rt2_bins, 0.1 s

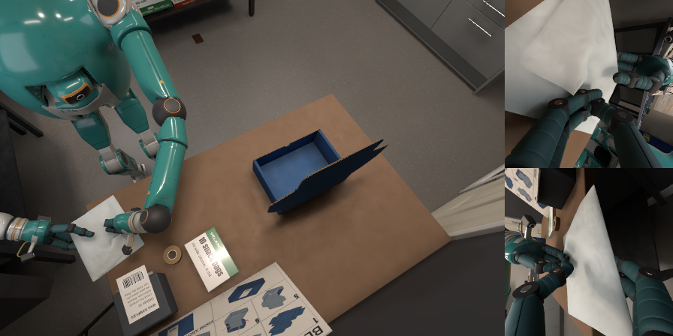R 551 -135 12, 47 72 -51, 0 -58 -81, 44, tips 0 -31 145, 12 30 147, -12 30 147. L 555 -54 16, -40 -66 -64, -34 -54 77, 0, tips 0 -8 139, 12 10 141, -12 10 141. Base. Camera 881 235 808, -35 20 -92, 47 88 1

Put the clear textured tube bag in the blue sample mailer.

0 128 128 128 128 128 128 166 128 128 128 128 128 128 128 128 128 128 128 128 128 128 128 255 128 128 128 128 128 128 128 128 128 128 128 128
